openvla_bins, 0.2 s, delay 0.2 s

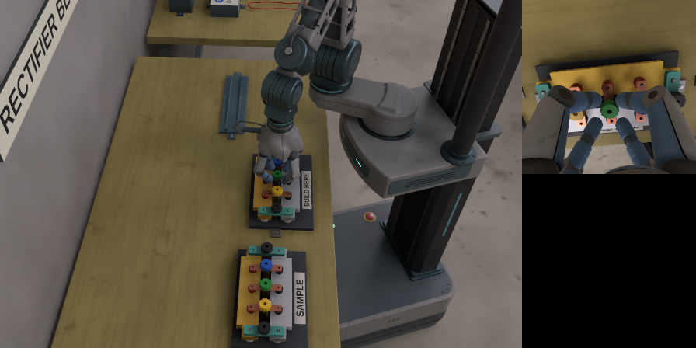R 41 -5 1408, -1 66 75, 80 -45 41, 34, tips 0 -27 158, 26 0 158, 0 27 157, -26 0 157. Base. Camera 1122, 1 -67 -75

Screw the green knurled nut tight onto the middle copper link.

128 128 129 129 128 128 55 128 128 128 128 128 128 128 128 128 128 128 128 128 128 128
